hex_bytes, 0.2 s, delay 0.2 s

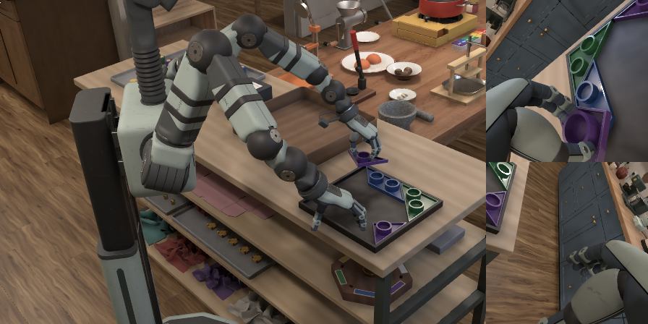R 133 835 1053, 0 100 0, 100 0 9, 81, tips 13 -10 103, 18 89 104, 3 90 105, -11 90 102. L 265 939 1491, 0 100 1, -89 0 46, 33, tips 13 -15 104, 20 -60 105, 5 -61 105, -8 -35 47. Base. Camera 1039, -5 53 85, 100 9 0

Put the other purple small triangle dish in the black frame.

8008008008008008000008008008008008008008008008008008008009106AF8947FC7E493AC6B800800800800800800800800800800800800800800800
